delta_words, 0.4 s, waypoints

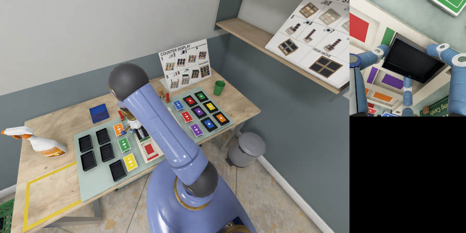R -205 734 425, 8 100 -3, -46 7 89, 71, tips 0 -43 146, 38 21 146, -38 22 146. Base. Camera 780, 0 81 59, 100 0 0

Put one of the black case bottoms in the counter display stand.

R right 3 down 4 tipleft 3 close 15t500503500i495498499m505497499 B500500500
